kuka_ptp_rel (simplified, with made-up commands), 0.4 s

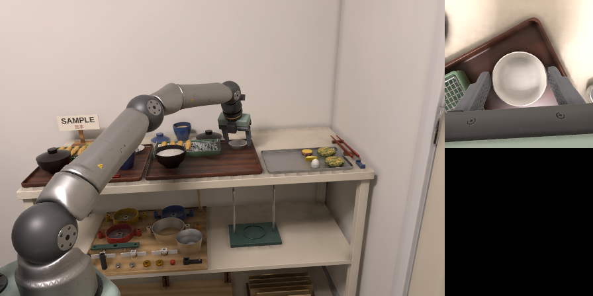R joints -23 63 -34 40 39 62 -25, 811 183 851, 34 15 -93, 41 -91 0, 76. Torso joints 382. Base. Camera -138 -672 1333, 66 65 -37, 69 -72 -4

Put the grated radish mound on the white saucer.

PTP_REL {A1 3.12, A2 -4.57, A3 0.45, A4 3.39, A5 -0.53, A6 0.38, A7 -3.34}
